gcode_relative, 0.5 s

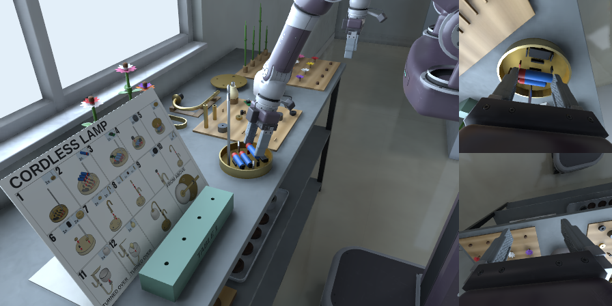R 340 -413 988, 0 0 -100, 0 100 0, 94. L 498 166 854, 17 20 -96, -72 69 1, 64. Base. Camera 185 1018 1421, 35 -76 -55, -91 -42 0

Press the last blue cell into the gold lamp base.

T1 G91 G1 X-0.2 Y-0.1 Z0.0
T2 G91 G1 X-1.6 Y1.6 Z-11.0 A-4.8 B-4.1 C1.1 S59.4
